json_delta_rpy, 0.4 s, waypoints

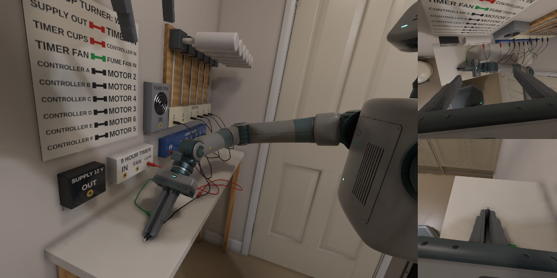R 594 141 18, 7 70 -71, 100 -9 0, 11. L 594 164 514, 18 -49 -85, 0 -87 50, 128. Base. Camera 336 510 403, 31 -92 -25, -93 -34 10

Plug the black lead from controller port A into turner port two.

{"right": {"position": {"x": -11.0, "y": -20.0, "z": 72.6}, "rotation": {"roll": -0.3, "pitch": -0.2, "yaw": -8.9}, "grip": 0.00}, "left": {"position": {"x": 0.0, "y": 0.2, "z": 0.0}}}
